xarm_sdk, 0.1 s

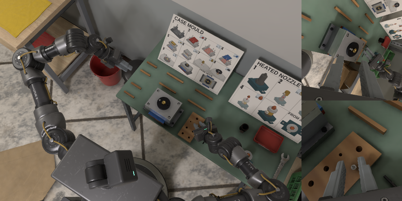R 513 -186 50, 43 51 -75, 77 -64 0, 22. L 520 237 277, 19 -68 -71, 19 -68 70, 28. Base. Camera 82 -179 1347, 30 20 -93, 51 -86 -2
right.set_servo_cartesian([512.5, -185.8, 50.0, 179.7, -41.8, 50.3])
right.set_gripper_position(172)
left.set_servo_cartesian([519.9, 236.9, 277.3, 135.2, 0.0, 15.3])
left.set_gripper_position(216)
base.move(0.0, 0.0, 0.0)

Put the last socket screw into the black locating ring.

right.set_servo_cartesian([515.2, -184.2, 35.9, 179.7, -42.0, 50.2])
left.set_servo_cartesian([520.2, 237.5, 277.0, 135.2, 0.0, 15.3])
